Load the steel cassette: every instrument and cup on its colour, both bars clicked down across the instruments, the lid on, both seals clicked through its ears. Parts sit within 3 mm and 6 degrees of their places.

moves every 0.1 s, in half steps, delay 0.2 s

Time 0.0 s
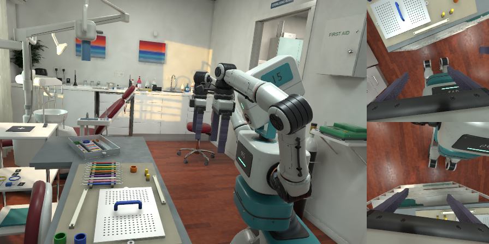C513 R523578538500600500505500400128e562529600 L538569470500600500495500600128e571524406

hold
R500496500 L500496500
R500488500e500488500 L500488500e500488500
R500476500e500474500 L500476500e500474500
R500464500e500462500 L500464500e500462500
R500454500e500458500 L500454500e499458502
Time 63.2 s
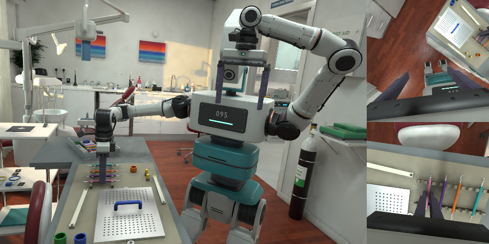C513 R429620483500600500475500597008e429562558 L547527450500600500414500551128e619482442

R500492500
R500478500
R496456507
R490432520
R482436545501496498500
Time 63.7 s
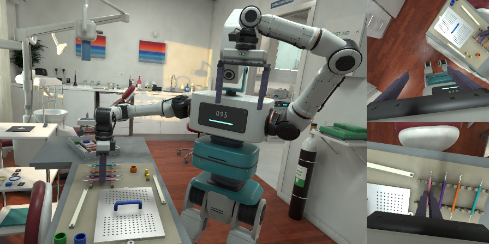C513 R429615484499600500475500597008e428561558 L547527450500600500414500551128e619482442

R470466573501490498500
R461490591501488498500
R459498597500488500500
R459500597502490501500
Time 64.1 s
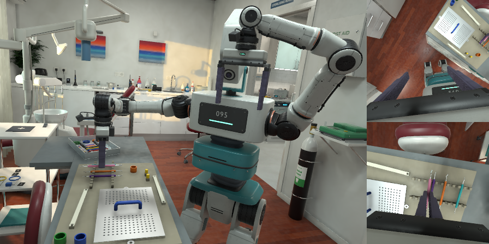C513 R424607496500600500470500595008e431552572 L547527450500600500414500551128e619482442

R459500597502490501500
R458500599500490500500
R457498598500488500500e551446562
R458500596500488500500e549460551
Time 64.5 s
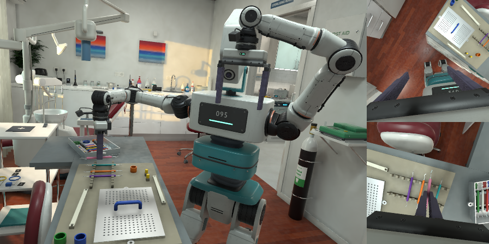C513 R415607517500600500462500593008e441537590 L547527450500600500414500551128e619482442

R458500596502490501500
R459500597502490501500
R459498597502488501500
R458498596500488500500
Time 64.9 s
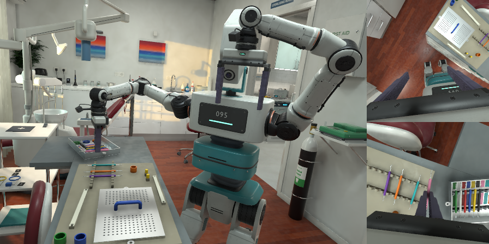C513 R406607538500600500455500589008e451529599 L547527450500600500414500551128e619482442

R458500596500488500500
R457500598502488501500e520498517
R458500599502490501500e515504514
R459500597502490501500
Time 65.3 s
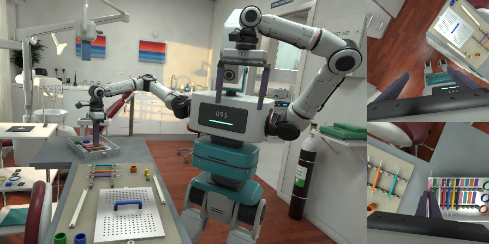C513 R397606559500600499447501585008e457526604 L547527450500600500414500551128e619482442

R459500597502488501500
R462506589502490501500
R466522575502492501500
R476530551502494501500
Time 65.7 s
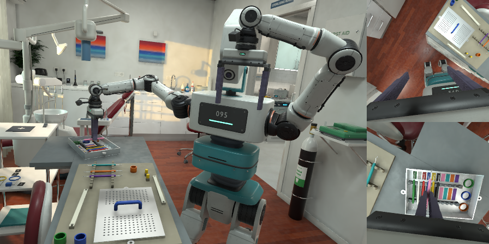C513 R388607580500600499441501580008e458527605 L547527450500600500414500551128e619482442

R490530524502496501500
R496522507
R499514502
hold
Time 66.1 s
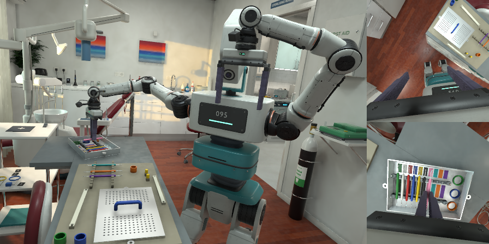C513 R384613590500600500438500578008e456529604 L547527450500600500414500551128e619482442

R501502498
hold
R500500500
hold
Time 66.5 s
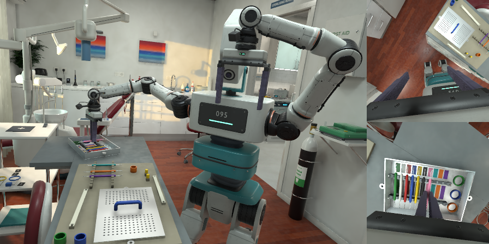C513 R384614590499600500438500578008e456530604 L547527450500600500414500551128e619482442

R500508500
R503522499
R501530498
R498530499
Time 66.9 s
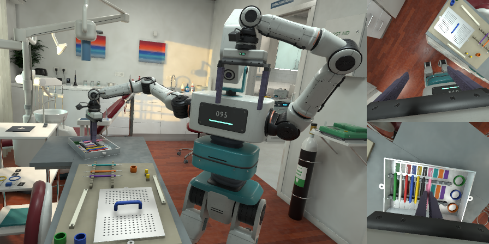C513 R384616590500600500438500578008e456530604 L547527450500600500414500551128e619482442

R500522500
R500512500
R500506500500500500510
R500502500500500500503
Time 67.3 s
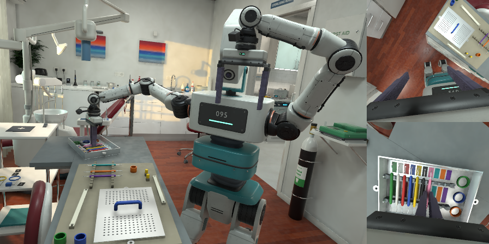C513 R384621590500600500438500578008e455531604 L547527450500600500414500551128e619482442

hold
hold
hold
hold
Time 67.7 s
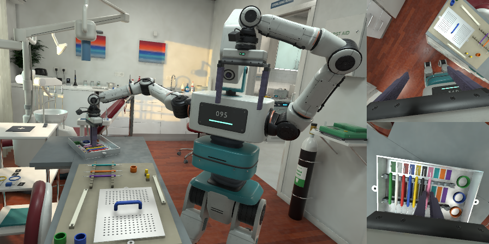C513 R384621590500600500438500578011e455531604 L547527450500600500414500551128e619482442

hold
hold
hold
R500484500
R501464498e507500507
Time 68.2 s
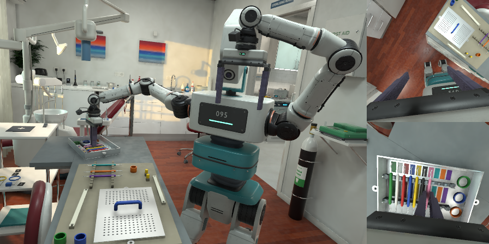C513 R384621590500600500438500578011e455531604 L547527450500600500414500551128e619482442

R509440485500502500500
R520430463500506500500
R534452436501512498500
R546482413499516497504
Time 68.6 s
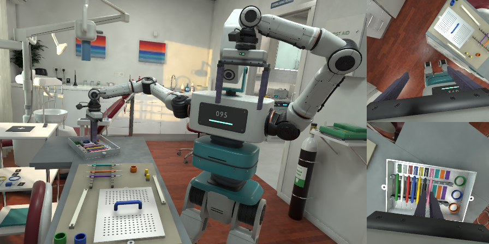C513 R386610586499600500439499579011e458528605 L547527450500600500414500551128e619482442

R551498402498518499500
R552500400498518499500
R553500401498518499500e491498492
R552500403498518499500e485506491
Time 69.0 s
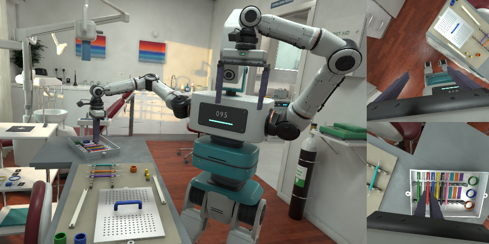C513 R398607563499600500451499587015e459525605 L547527450500600500414500551128e619482442

R551500402498518499500e478512486
R552498400498518499500
R553500401499518497500
R551502405499518497500
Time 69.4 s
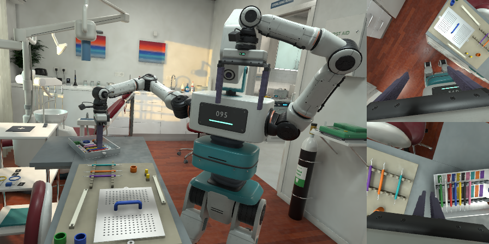C513 R408607544499600500462499592015e455526602 L547527450500600500414500551128e619482442

R546512413498516499500
R539524428498514499500
R523530455
R510528480500504500500
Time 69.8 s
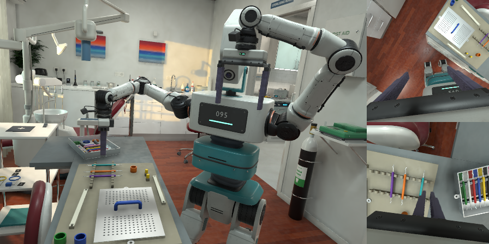C513 R419610524500600500474500597015e445532595 L547527450500600500414500551128e619482442

R503520495
R500512500
hold
R500502500
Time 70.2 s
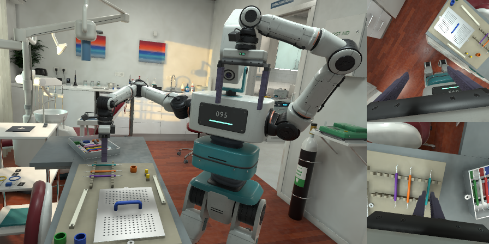C513 R419614523500600501475499597015e443534593 L547527450500600500414500551128e619482442

hold
hold
R502512501
R502524501
R502526501
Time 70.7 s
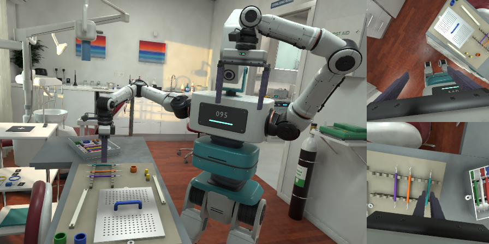C513 R419615523500600500475500597015e443534593 L547527450500600500414500551128e619482442

R500522500
R499514502
R500508500
hold
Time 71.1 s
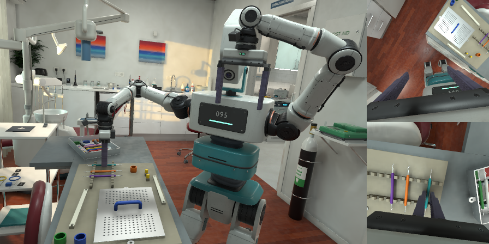C513 R419620524500600501475499597015e443534592 L547527450500600500414500551128e619482442

hold
R500500500499500502486
hold
hold
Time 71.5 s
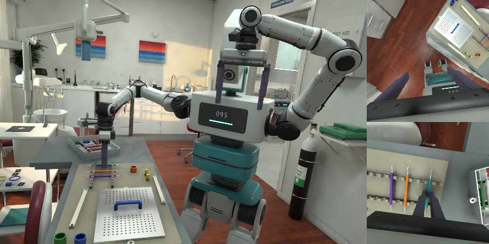C513 R419620523500600500475500597015e443534592 L547527450500600500414500551128e619482442

hold
hold
hold
R500496500
R499484502
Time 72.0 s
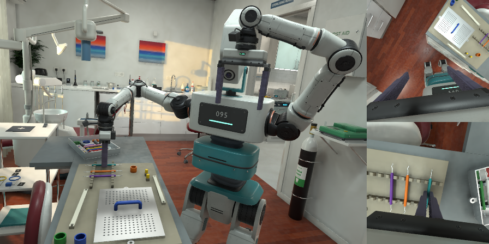C513 R419620523499600500475500597008e443534592 L547527450500600500414500551128e619482442

R498468503
R494444513501498498500
R485430528501494498500e521486522
R469450554498490499500e533478530
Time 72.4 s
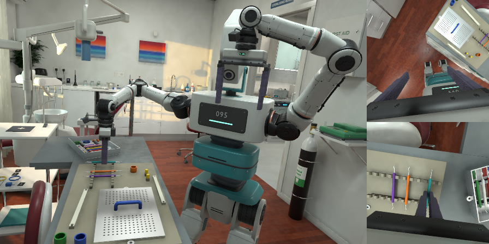C513 R419613525499600500475500597008e445532594 L547527450500600500414500551128e619482442

R456480579500486500500e542472535
R449496591500486500500
R448500593502484501500
R449500591502484501500
